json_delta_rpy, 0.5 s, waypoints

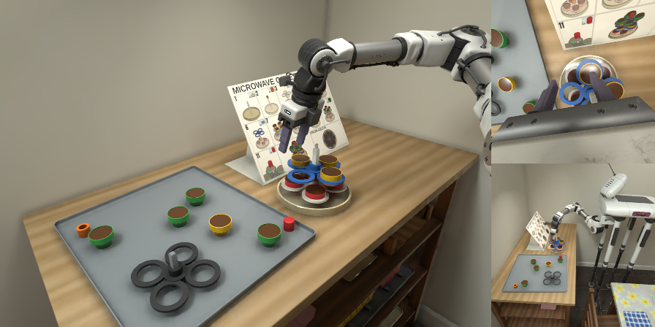R 685 47 152, 26 2 -96, 7 -100 0, 61. Base. Camera 179 615 482, 69 -56 -46, -65 -76 -4

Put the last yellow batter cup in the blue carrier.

{"arm": {"position": {"x": -5.8, "y": 185.0, "z": -41.1}, "rotation": {"roll": 0.0, "pitch": -0.1, "yaw": 27.9}, "grip": 0.60}, "base": {"forward": 0.0, "left": -0.1, "turn_left": 0.0}}
